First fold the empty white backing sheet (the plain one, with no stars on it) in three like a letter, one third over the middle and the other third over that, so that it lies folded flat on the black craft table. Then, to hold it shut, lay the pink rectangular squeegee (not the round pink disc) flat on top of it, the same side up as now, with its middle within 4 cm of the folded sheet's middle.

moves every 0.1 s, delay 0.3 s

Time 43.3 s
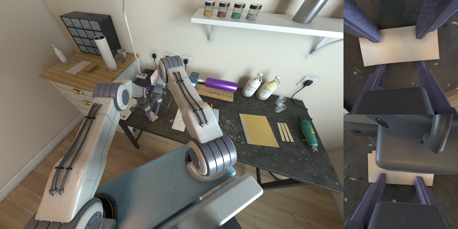C553 R467673382473593474429500571048e503562351 L458675373500600500571500429048e455564317

hold
R501487501500507496500 L496488496
R504471502499514493500 L492475492
R509452506500519490500 L485460486
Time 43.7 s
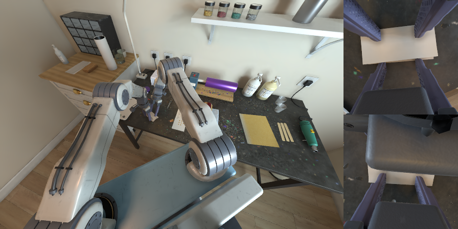C553 R467674382474593474429500571048e503562352 L458675373500600500571500430048e455564317

R517443509500521490527 L480453480
R526443515500521490500 L474452474
R536447520500522490500 L471454470
R545457526500522491500 L470461469
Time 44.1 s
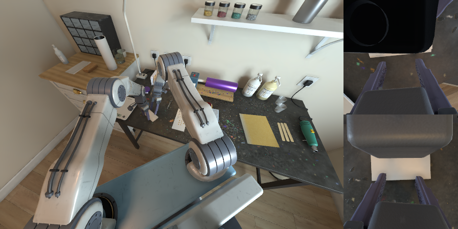C553 R469664383477595477441505581048e504550348 L455666370500600500571500430048e452552313

R551466530501522491500 L471467470
R556478533501522491500 L475475473
R558488534502522491500 L480481479
R560501534502522492500 L488489487
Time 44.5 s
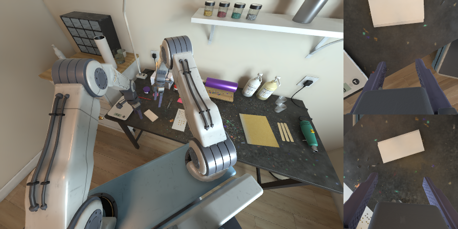C553 R484645392483597484468510594075e512540346 L444650359500600501571500429048e447535305

R560511534502522492500 L494495494
R557521533503522492500
R553529532503522492500
R546535527504522493500
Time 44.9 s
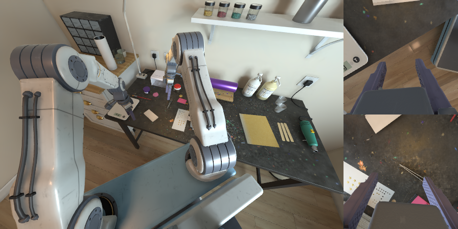C553 R501643402488599489491510599075e521542349 L439645353500600500571500430048e444529301

R539538523504522494500
R529536517505523494500
R520530512505521494500
R511519507504515496500
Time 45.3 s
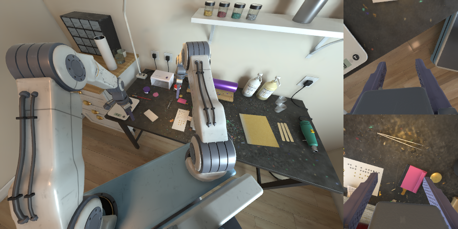C553 R519653413495600494518507598075e527552354 L439645353500600500571500430048e444530301

R505509503
hold
hold
hold
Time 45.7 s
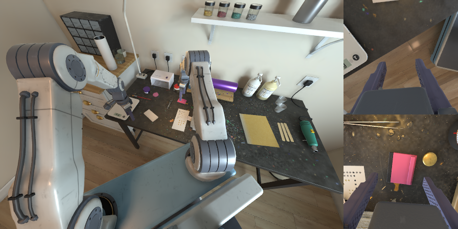C553 R525662417500600500540500592075e529557356 L439645353500600500571500430048e444530301

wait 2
R499513499
R499526498
R499534498
R499530499500499500495
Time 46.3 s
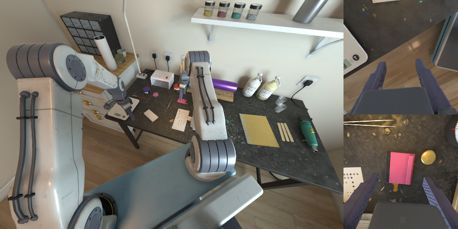C553 R525662417500600500540500592075e529558356 L439645353500600500571500429048e444530301

R499520500
R500512500
R500505500
hold
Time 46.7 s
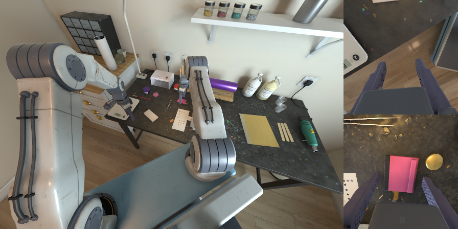C553 R525672416500600500540500592070e528565358 L439645353500600500571500430048e444530301

hold
R500500500500500500484
hold
R500500500
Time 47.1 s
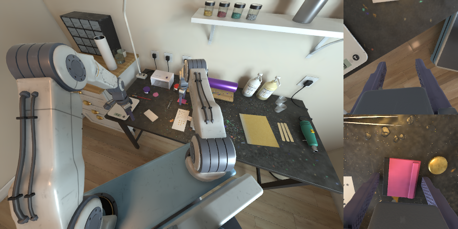C553 R525675416500600500539500592070e528566358 L439645353500600500571500430048e444530301

hold
R500500500500500500496
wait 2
R498485498500503500500
R494470496500506500500
R484455491500508500500
R473450485500508500500
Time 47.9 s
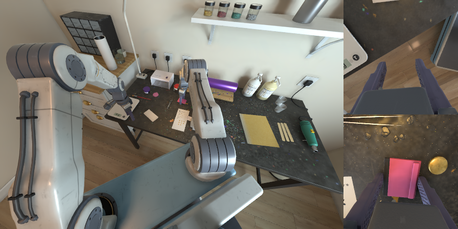C553 R525675416500600500539500592057e528566358 L439645353500600500571500430048e444530301

R461455478500507500500
R453462472499507500500
R447474468499508500500
R443482466499508500500
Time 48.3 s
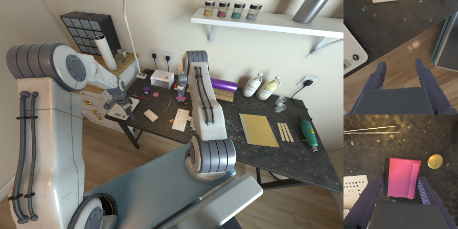C553 R519661413500600501547500588057e524550353 L439645353500600500571500430048e444530301

R441491465500508500500
R440498465500508500500
R441506465500508500500
R442512466499508500500
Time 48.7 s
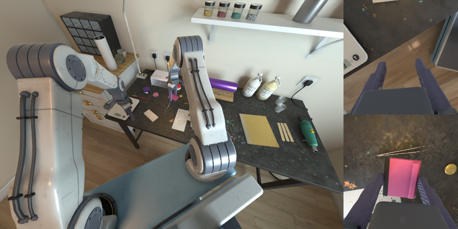C553 R499651401500600500556499583057e514540346 L439645353500600500571500430048e444530301

R447517469499508501500
R453521473500508501500
R463522478500508501500
R472520484500507500500
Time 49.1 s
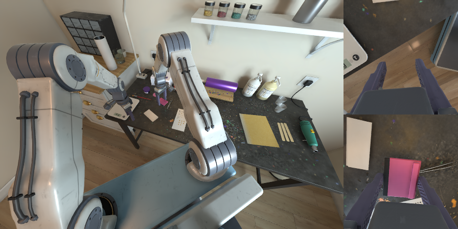C553 R479654389501600500564500577057e502539342 L439645353500600500571500430048e444530301

R484513490500505500500
R492506496
hold
hold
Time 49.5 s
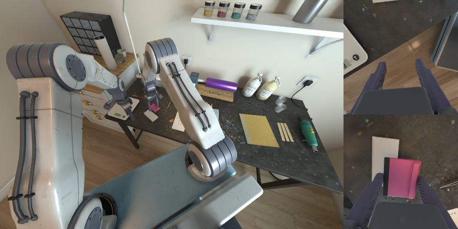C553 R469661383500600500570500572057e494544340 L439645353500600500571500430048e444530301

hold
R498507497
R495514495
R492521492
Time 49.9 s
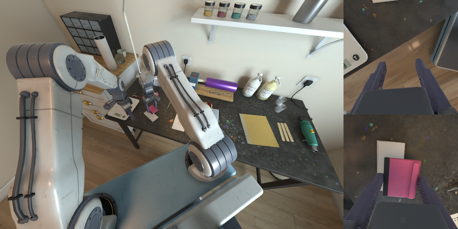C553 R468661382500600500571500571057e494544340 L439645353500600500571500430048e444530301

R491521492
R492521492
R494519494
R496516496
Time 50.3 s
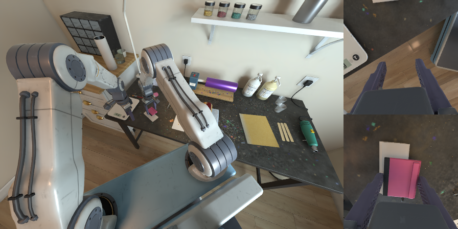C553 R465668380500600500571500571057e491548340 L439645353500600500571500430048e444530301

R498512498
R499507499
hold
R500501500
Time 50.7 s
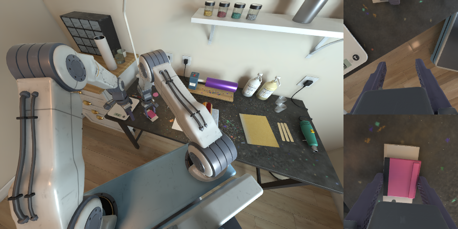C553 R464673379500600500571500571057e489552341 L439645353500600500571500430048e444530301

hold
hold
R500500500500500500517
hold
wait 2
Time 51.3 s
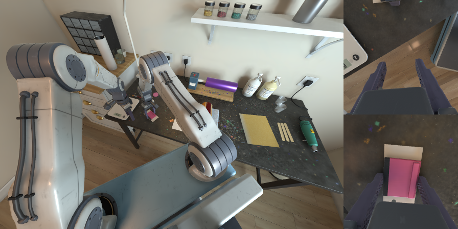C553 R464674379500600500571500571059e489552341 L439645353500600500571500430048e444530301

R500494500
R500484500
R500468500
R501453499
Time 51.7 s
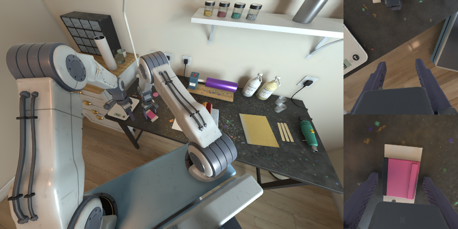C553 R464674379500600500571500571074e489552341 L439645353500600500571500430048e444530301

R501444500
R500444500
R500456500
R500474499
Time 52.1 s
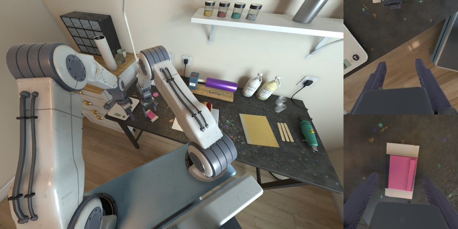C553 R464663379500600501571500571074e492542337 L439645353500600500571500430048e444530301

hold
hold
hold
hold
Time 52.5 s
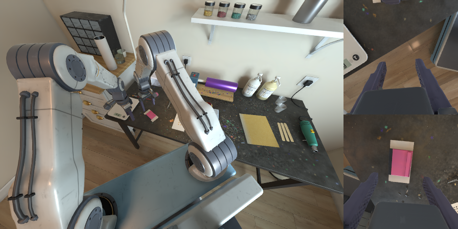C553 R464649379500600500571500571074e494535334 L439645353500600500571500430048e444530301

hold
hold
hold
hold
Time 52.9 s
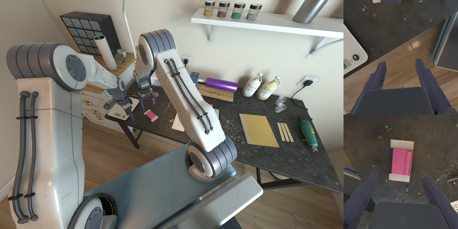C553 R464649378500600500571500571074e494535334 L439645353500600500571500430048e444530301

hold
hold
hold
hold
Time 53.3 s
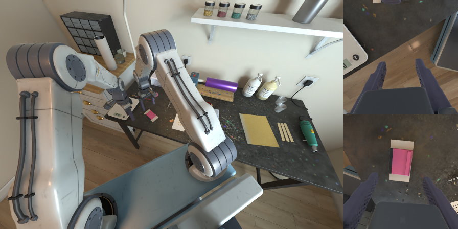C553 R464649378500600500571500571074e494535334 L439645353500600500571500430048e444530301

done
